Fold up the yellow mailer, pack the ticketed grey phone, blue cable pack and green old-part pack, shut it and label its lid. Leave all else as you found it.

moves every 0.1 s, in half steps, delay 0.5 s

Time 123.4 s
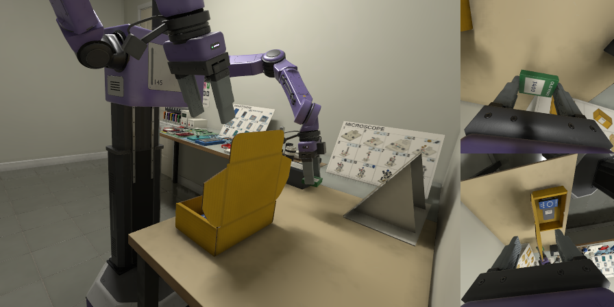C513 R495503361528591532426500567070e409426381 L576555437521597486555500583067e544458514

L497500491497502499500
hold
hold
L500500500500500500500
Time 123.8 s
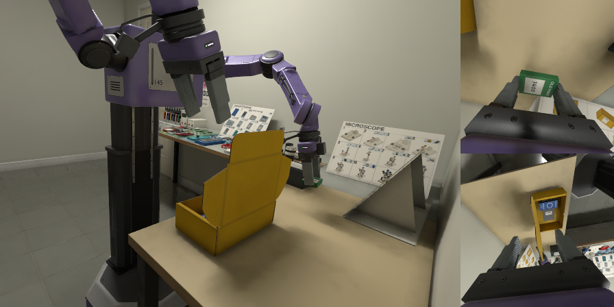C513 R493503360529590531427500568070e408426381 L576555435521597486556499583067e543459512

hold
hold
L480498510500502500500
L457498522500506500500
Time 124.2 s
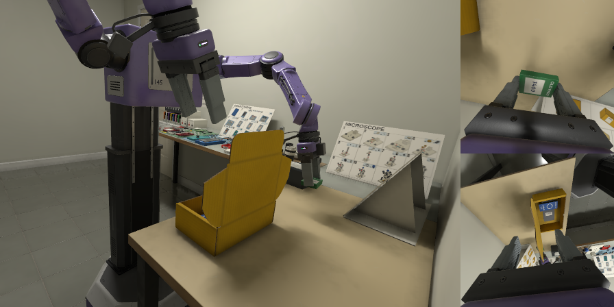C513 R492503360530590531428500569070e406426381 L575555433522596485557500582067e543460511

L425496539500510500500
L402494551500512500500e504452541
L383494554501514502500e502452540
L376496546501514502500e498462524
L375498514503514501500e490472491
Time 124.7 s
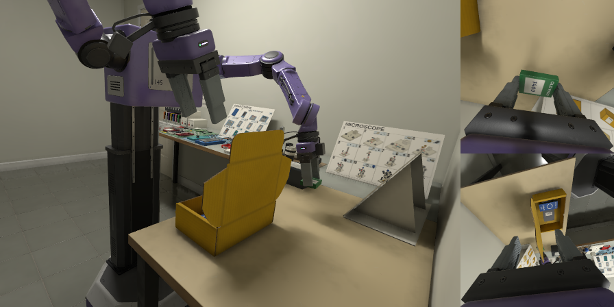C513 R492503359529590531428500569070e406426381 L574555434521596485558500582067e543460512

L379498479503510501500
L390500438
L404500414e462502408
L416502399500502500500e458518405
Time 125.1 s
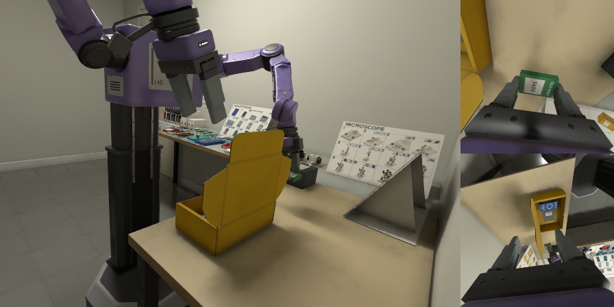C513 R492503360529590531428500569070e406426381 L559554441521596483563500578067e543452518

L420502393498502501500e453524407
L423506394e450532412
L426514397e445540414
L441540415e448554423
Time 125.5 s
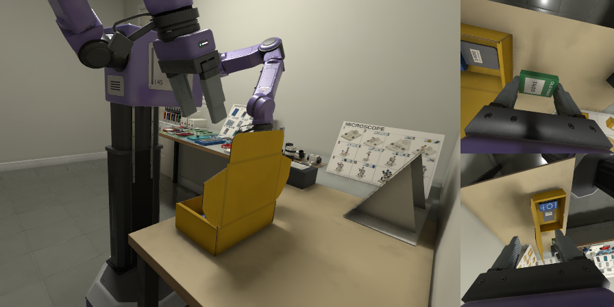C513 R492503360529590531428500569070e406426381 L537554438519597483568499574067e540448513

L461568435e457566441
L482588462e470576458
L494590479
L502574493
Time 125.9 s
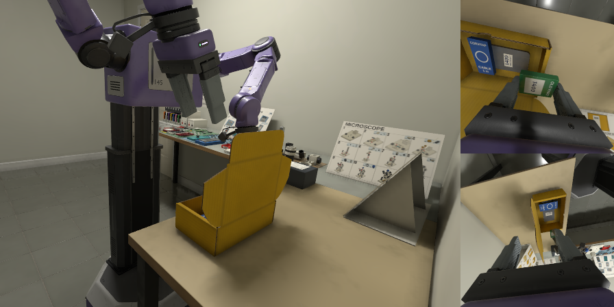C513 R492503360529590531428500569070e406426381 L523555419519597483568500573067e532451496

L503554497
L504532500
hold
L501504502
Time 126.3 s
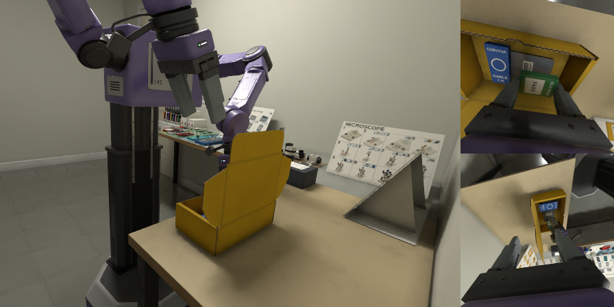C513 R492503359530590531428500569070e406426381 L516566408519597483568500573067e524462484

hold
hold
hold
hold
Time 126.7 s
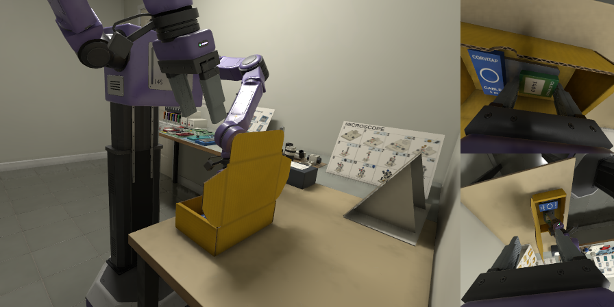C513 R492503359529590531428500569070e406426381 L516575407519597482568500573067e522470481

R513500512 L500500500500500500515
R529500526 L501496502
R557500549 L501478504
R575500564500498500500 L500452506e512464510
R585498573 L501418508e520442520
R579498569 L499398509e520428525
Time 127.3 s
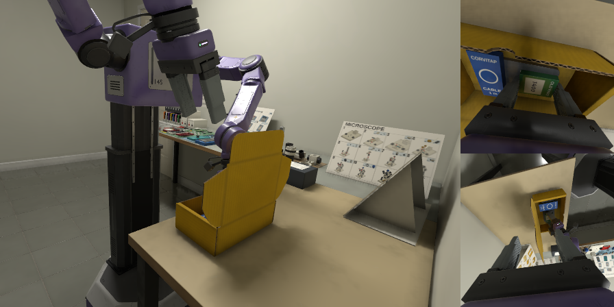C513 R492503359529590531428500569070e406426381 L516575407519597482568500573067e522470481

R561498554 L501406508e515432524
R542500538 L498430507e509450518
R521500518500500500500 L498464505e506478511
R509500507 L498484501
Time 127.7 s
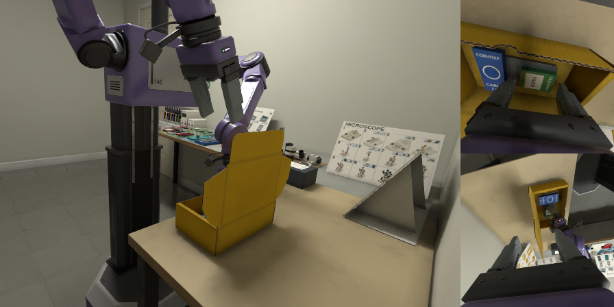C513 R502503368529591531427500569070e412425383 L516571408519597482568500573082e523468482

hold
hold
hold
hold
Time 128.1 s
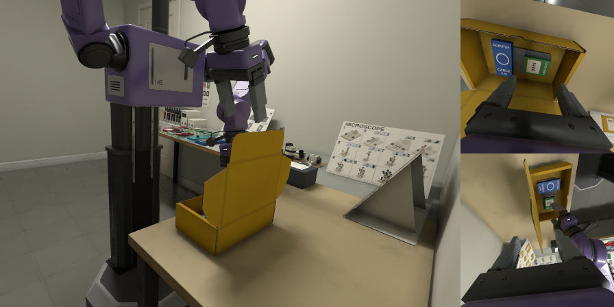C513 R512503377529591531427500568070e421424386 L516556410519596482568500573082e526456486

hold
R507516506 L502500506498494507500
R513536512 L503498514497488514500
R518558521 L507496525494482524500
R522566526 L510494533492476531488
